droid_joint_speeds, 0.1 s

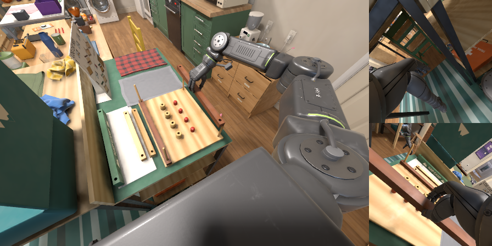R joints 76 62 -79 79 123 -77 -78, 513 -308 1007, 0 5 -100, 2 100 5, 20, tips 15 23 104, 21 55 105, 7 55 105, -9 36 47, -18 35 43. L joints -65 54 -13 117 -49 -29 97, 141 320 716, 0 0 -100, -100 0 0, 81, tips 13 10 103, 18 -89 104, 3 -90 105, -11 -90 102, -24 -88 86. Torso joints 765. Base. Camera 115 -34 1429, 50 -26 -83, -47 -88 0

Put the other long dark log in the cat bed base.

[0.15, 0.05, -0.34, -0.11, 0.14, 0.09, -0.14, 0.94, 0.000, 0.000, 0.000, 0.000, 0.000, 0.000, 0.000, 0.000, 0.000, 0.000, 0.000, 0.000, 0.000, 0.000, 0.000, 0.01, 0.00, 0.00, -0.01, 0.00, 0.00, 0.00, 0.00, 0.000, 0.000, 0.000, 0.000, 0.000, 0.000, 0.000, 0.000, 0.000, 0.000, 0.000, 0.000, 0.000, 0.000, 0.000, 0.002, 0.000, 0.000, 0.00]
